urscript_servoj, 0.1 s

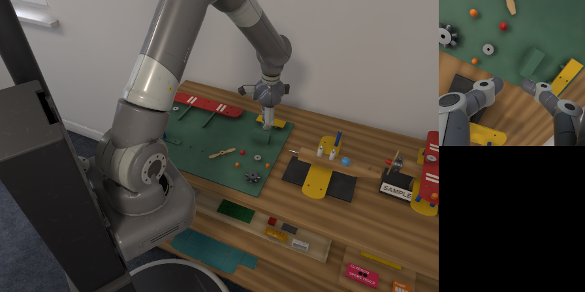R joints -23 34 -8 105 -1 45 -61, 585 171 917, 4 6 -100, 53 84 7, 25, tips 0 -25 176, 30 123 159, 0 23 178, -30 125 157. Torso joints 773. Base. Camera -50 -518 1636, 40 63 -67, 84 -55 -2
servoj([-0.3972, 0.5848, -0.1323, 1.8324, -0.0165, 0.7925, -1.0675])
rq_move(214)
set_thumb([0.000, -0.025, 0.176])
set_index([0.030, 0.123, 0.159])
set_middle([0.000, 0.023, 0.178])
set_ring([-0.030, 0.125, 0.157])
set_torso([0.773])
set_base([0.000, 0.000, 0.0000])

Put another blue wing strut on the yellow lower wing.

servoj([-0.4844, 0.5467, -0.1270, 1.9094, -0.0084, 0.7426, -0.9996])
rq_move(213)
set_thumb([0.000, -0.025, 0.175])
set_index([0.030, 0.126, 0.156])
